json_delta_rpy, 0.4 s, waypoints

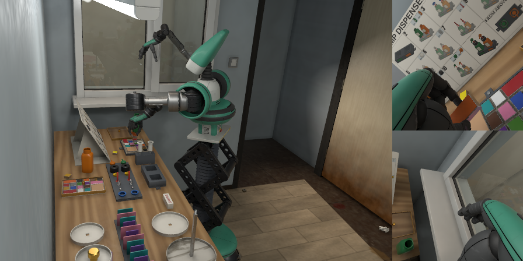R 500 -201 522, 0 0 -100, 100 -1 0, 96, tips 15 -12 123, 21 106 124, 4 106 125, -12 107 121, -28 104 102. L 432 96 113, 5 22 -97, -80 -58 -17, 15, tips 15 -24 124, 15 -63 125, 7 -45 63, -10 -43 56, -22 -41 51. Base. Camera -533 1856 933, 28 -89 -36, -94 -34 9

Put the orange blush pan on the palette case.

{"right": {"position": {"x": -0.6, "y": -0.6, "z": 0.3}, "rotation": {"roll": 0.1, "pitch": -0.1, "yaw": 0.5}, "thumb": {"thumb_x": -0.1, "thumb_y": 0.1, "thumb_z": 0.0}, "ring": {"ring_x": -0.2, "ring_y": 0.3, "ring_z": -0.1}, "little": {"little_x": 0.1, "little_y": 0.2, "little_z": -0.2}}, "left": {"position": {"x": 13.9, "y": -99.3, "z": -34.3}, "rotation": {"roll": 0.6, "pitch": -1.6, "yaw": -6.6}, "grip": 0.00, "thumb": {"thumb_x": 0.9, "thumb_y": -11.5, "thumb_z": -3.0}, "index": {"index_x": 1.5, "index_y": 10.7, "index_z": -3.1}, "middle": {"middle_x": 0.0, "middle_y": 0.0, "middle_z": -0.1}, "ring": {"ring_x": -0.3, "ring_y": 0.6, "ring_z": 0.1}, "little": {"little_x": 0.6, "little_y": 0.6, "little_z": 0.1}}, "base": {"forward": 0.3, "left": -0.2, "turn_left": 0.0}}
